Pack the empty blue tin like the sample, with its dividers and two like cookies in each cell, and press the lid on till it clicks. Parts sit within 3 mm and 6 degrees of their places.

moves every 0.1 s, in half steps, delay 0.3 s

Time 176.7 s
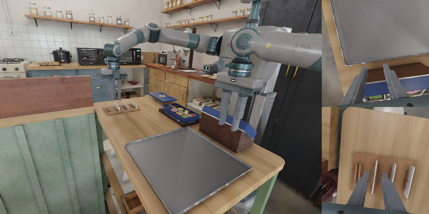C521 R437574461500600500586500551030e484479527 L558563368500600500449500586039e631505328

R502522501
R502510501
hold
hold
R502498501500498500470
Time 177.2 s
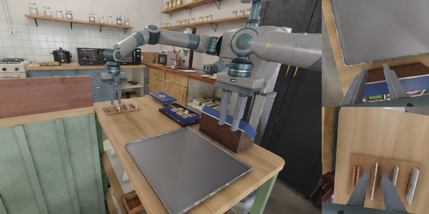C521 R436580461500600500586500551030e483482526 L558563368500600500449500586039e631505328

hold
hold
hold
hold
hold
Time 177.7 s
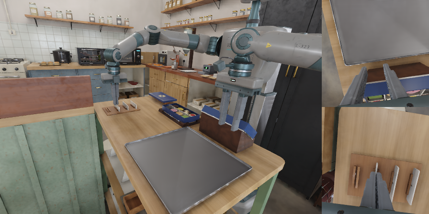C521 R436581461500600500585500552002e483482526 L558563368500600500449500586039e631505328

R500484503
R503466502
R506434502498496499500
R516414499500490500500
R540420491500478500500
R569440482500466500500e508454510
R590464475500458500500e507462507 Le498494499
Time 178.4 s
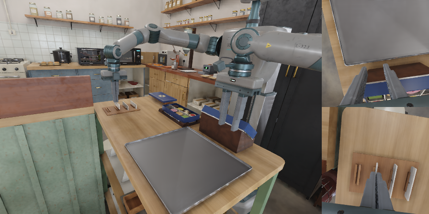C521 R436575461500600500585500553002e484480527 L557563368500600500449500586039e632505328

R601478471500452500500e506470502
R607488470501450498500e506476495
R609494469500450497500e504484491
R608496468500450497500e506482485
R608496471500452497500e504488483
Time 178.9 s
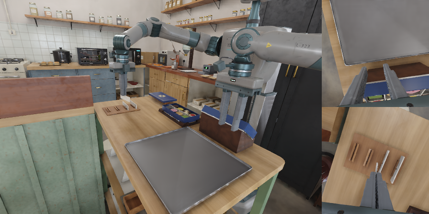C521 R451565457499600500569501572002e485470530 L558563368500600500449500586039e632505328

R608498471501452498500e505490479
R607498470500450500500e504494476
R607498470500450500500e506492470
R607498470498450499500e507492466
R608498471500452497500
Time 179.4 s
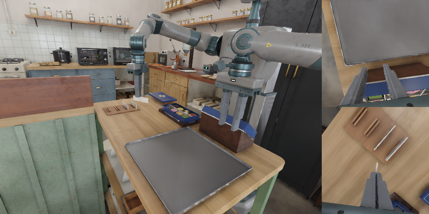C521 R472565450500600500541500591002e486466529 L558563368500600500449500586039e632504328

R608498471500452497500
R608500471501450498500
R607500470500450500500
R607500470500450500500
R607502470498450499500e515500440
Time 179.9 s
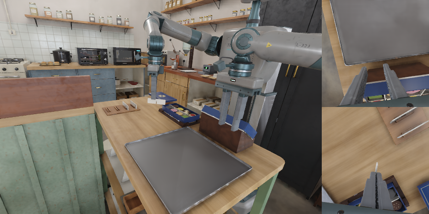C521 R493565443500600500508500600002e488464523 L558563368500600500449500586039e632504328

R607504470498450499500e517498437
R607508470498452499500
R602512473500454500500
R593518475501456498500
R571522482501464498500
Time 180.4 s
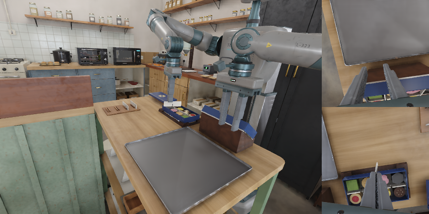C521 R514565437500600500474500596002e490462512 L558563368500600500449500586039e632504328

R547522489500474500500
R524518497498484499500
hold
R503502502
hold
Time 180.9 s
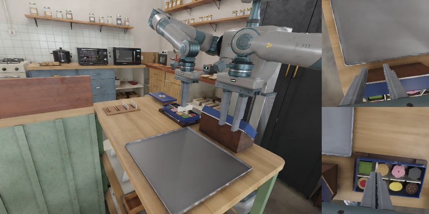C521 R529569432500600500450499587002e494464500 L558563368500600500449500586039e631504328

hold
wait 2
R502508501
R500518500500502500500
R500532500
R500538500
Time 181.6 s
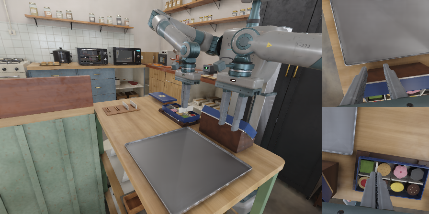C521 R530570432500600500448500585002e494466499 L558563368500600500449500586039e631504328

R502542501
R500538503499500502500
R500528503
R500514503499500502514e502506494
R502504504500500500512
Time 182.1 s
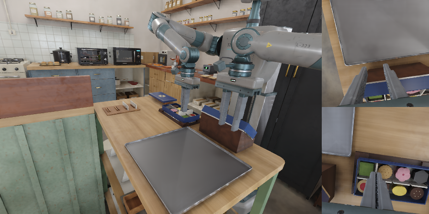C521 R530576431500600500449500586002e493470498 L558563368500600500449500586039e631504328

R502500501
hold
hold
hold
R500482503
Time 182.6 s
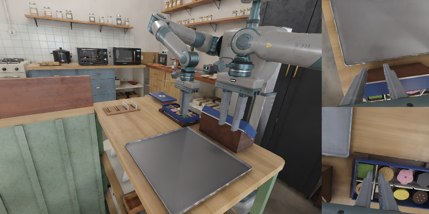C521 R530580431500600500449500586014e493471497 L558563368500600500449500586039e631504328

R497468505500502500500
R479462512500512500500
R458466522500524500516
R434478532500538500500
R419488539500546500500
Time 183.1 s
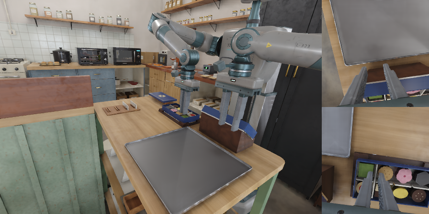C521 R529577431500600500449500586014e493470497 L558563368500600500449500586039e631504328

R411496543500550500500e479498566
R406498544500550500500e481500562
R406498544500550500500
R406498544499552502500
R406500544499552502500
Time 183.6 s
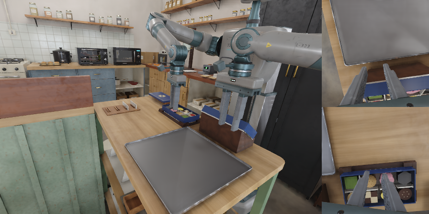C521 R517574437500600500471500596030e490468508 L558563368500600500449500586039e631504328

R406500544499552502500
R406500544500552500500
R406500544500550500500e491506548
R406500544500550500500
R406498544502550501500
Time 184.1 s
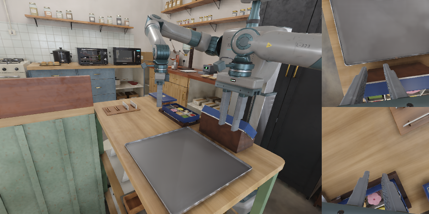C521 R497574446500600500509500600030e487468521 L558563368500600500449500586039e632504328

R405498546502552501500
R406500544500552500500
R406500544499552502500
R406500544499552502500e496512524
R406500544500552503500
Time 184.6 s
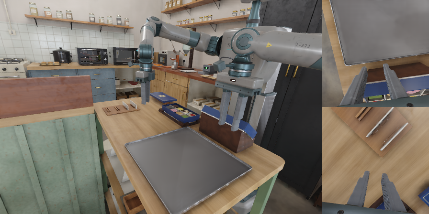C521 R480574453501600500540500592030e485469530 L558563368500600500449500586039e632504328

R407500542500550503500e495524518
R410498542499550502500e491538523
R415500541500546500500
R430498534500538500500
R451500524500528500500
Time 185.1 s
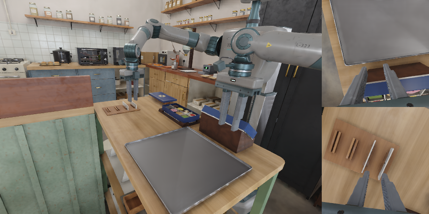C521 R459574463500600500572500569030e484472536 L558563368500600500449500586039e632504328

R472498515
hold
hold
hold
hold
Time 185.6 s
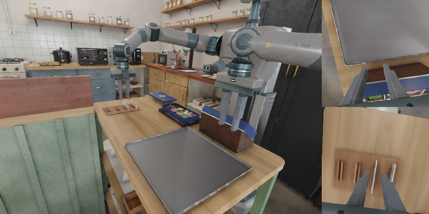C521 R447574468501600500585499552030e483477539 L558563368500600500449500586039e632504328

R503514500
R501528498
R503536500
R502534501
R502522501
hold
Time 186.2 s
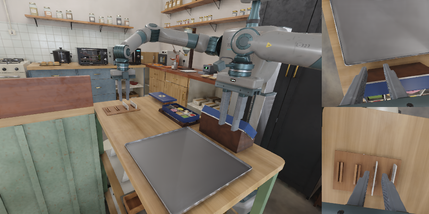C521 R447577468500600500586500552030e483478539 L558563368500600500449500586039e632504328

hold
hold
R502498501500500500470
hold
hold
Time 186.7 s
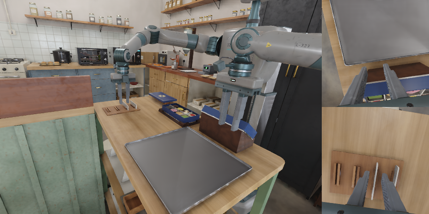C521 R447581468500600500586500552030e483481539 L558563368500600500449500586039e632504328

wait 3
R500484503
R502466501
R504438501499496502500
R514420498499490502500e507456505
R536430491500478500500
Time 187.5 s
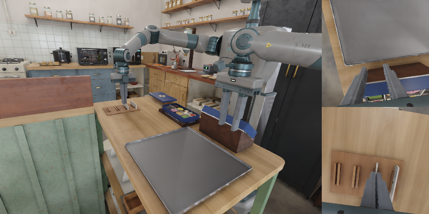C521 R447581468500600500586500552002e483481538 L558563368500600500449500586039e632504328

R560454484500466500500
R578478476501456498500
R584490474500452500500
R587496473501450498500
R586498475500450500500
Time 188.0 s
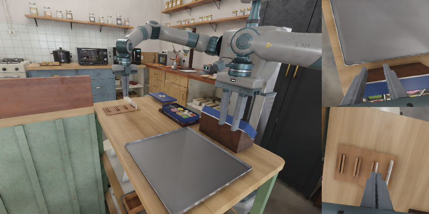C521 R451569466500600500580500560002e484473541 L558563368500600500449500586039e632504328

R586498475500452500500e502490480
R587498473500452500500
R589498474501452498500
R589498474501450498500
R588498476500450497500
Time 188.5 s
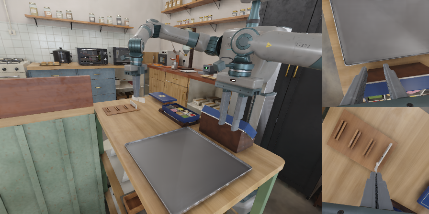C521 R468568461499600500556500583002e485471539 L558563368500600500449500586039e632504328

R586498475498450499500
R586498475498450499500
R587498473500450500500e504494459
R587498473500450500500e506492453
R586498475500452500500
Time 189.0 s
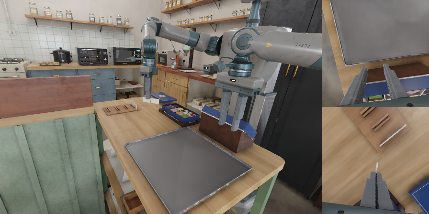C521 R485568455500600500525500597002e485469535 L558563368500600500449500586039e632504328

R588498476501452498500
R588498476501452498500
R588500476501450498500
R586502475498450499500
R583504475498452499500
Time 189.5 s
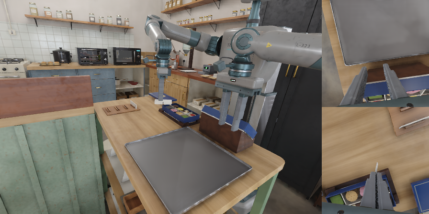C521 R502568449499600500491500600002e486467526 L558563368500600500449500586039e632504328

R576508478498456499500e512506445
R560510484498466499500
R541512490498474499500
R522510496
hold
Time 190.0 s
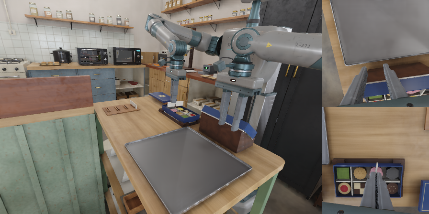C521 R518568444500600500459500591002e488468516 L558563368500600500449500586039e632504328

R504500501500498500500
hold
hold
R500498503
hold
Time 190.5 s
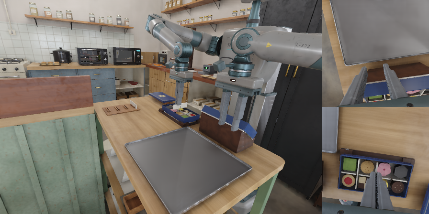C521 R523570442500600500449500586002e489469512 L558563368500600500449500586039e631504328

hold
R499500504
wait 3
R499508502
R499518502
R499530502
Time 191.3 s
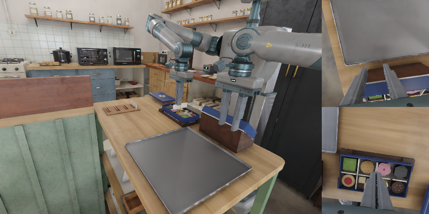C521 R523570442500600500449500586002e489469512 L558563368500600500449500586039e631504328

R499536502
R499540502
R502538501
R502526501
R502514501500500500515
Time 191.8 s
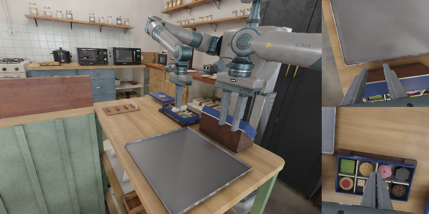C521 R523575442500600500449500586002e488472511 L558563368500600500449500586039e631504328

R500504503500500500512
hold
hold
hold
hold
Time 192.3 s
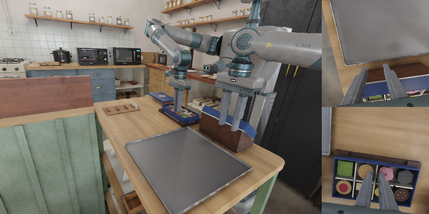C521 R523580442500600500449500586014e488475510 L558563368500600500449500586039e631504328

R502482504
R499468504499502502500
R485462511499512502500e501470520
R467466519500526500516
R447478527500538500500
R435488533500546500500
R429496538500548500500
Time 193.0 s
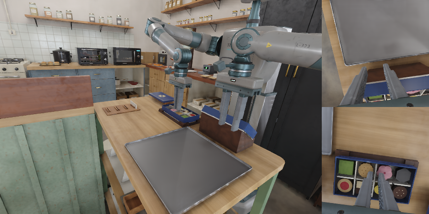C521 R523576442500600500450500587014e488473511 L558563368500600500449500586039e631504328

R426498539500550500500
R426498539500552500500
R426500539500552500500
R426500539500552500500e493502551
R425500541500552500500e496500548
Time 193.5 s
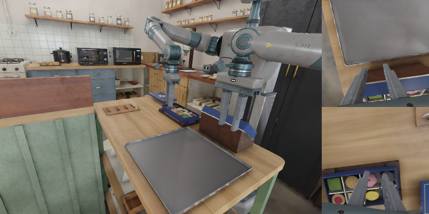C521 R510574448500600500477500597030e486471522 L558563368500600500449500586039e631504328

R425498541500552500500
R426498539499550502500
R426500539499550502500
R425500538500550500500
R426500539502552501500
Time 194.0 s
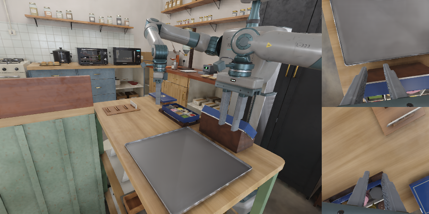C521 R497574455500600500509500600030e485471533 L558563368500600500449500586039e632504328

R426500539502552501500
R426500539502552501500
R425500541500550500500e501502527
R425500541499550502500e500504524
R425498538499550502500
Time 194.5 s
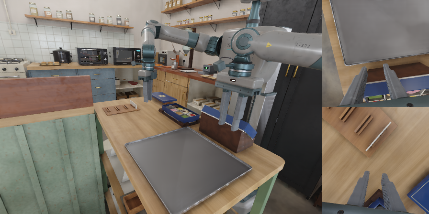C521 R481574463500600500547500588030e484473541 L558563368500600500449500586039e632504328

R428498537499550502500
R433500536500548500500
R446500528500538500500
R461500521502528501500
R479498512
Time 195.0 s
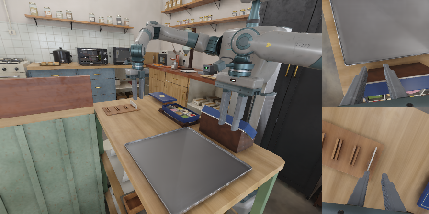C521 R466574470500600500574500567030e484474547 L558563368500600500449500586039e632504328

hold
hold
hold
hold
hold
